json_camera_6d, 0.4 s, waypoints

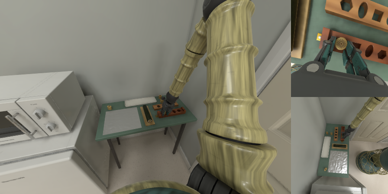R 171 136 858, -7 61 79, 97 -13 18, 31. Head -31 35. Camera 1377, 0 -82 -58
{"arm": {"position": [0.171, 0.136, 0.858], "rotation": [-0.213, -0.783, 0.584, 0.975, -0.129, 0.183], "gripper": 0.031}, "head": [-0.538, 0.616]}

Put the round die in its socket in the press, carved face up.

{"arm": {"position": [0.172, 0.136, 0.859], "rotation": [-0.213, -0.784, 0.584, 0.975, -0.128, 0.183], "gripper": 0.042}, "head": [-0.536, 0.615]}
